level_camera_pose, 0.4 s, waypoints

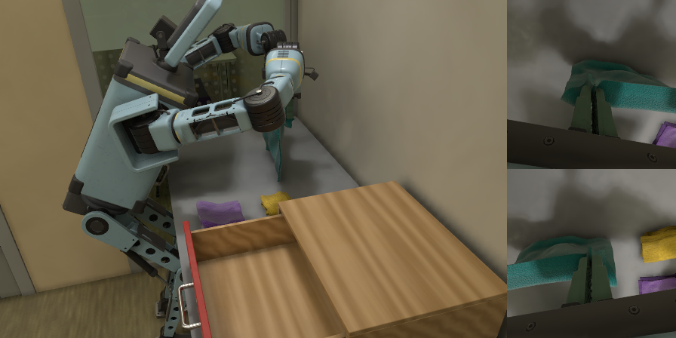R 94 555 1333, 1 100 0, 24 0 -97, 4. L 54 555 1502, 0 100 0, 11 0 -99, 4. Base. Camera 793, -2 50 87, 100 5 0
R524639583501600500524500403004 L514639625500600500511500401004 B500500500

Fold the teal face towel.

R509648579500600500524500403003 L499648622499600500511500401000
